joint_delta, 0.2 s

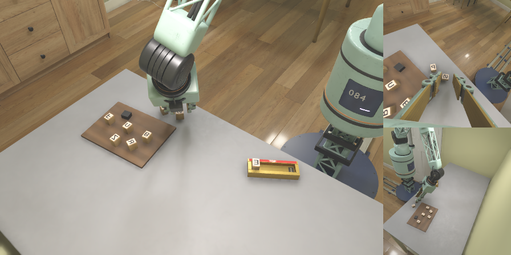R joints 24 48 102 -34 52 -41, 608 -421 66, -41 -30 -86, -67 74 7, 40. Torso joints 158. Base. Camera 1120 47 730, -52 -43 -74, -62 78 -2

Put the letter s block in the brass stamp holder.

R567457536656386319500 B500500500
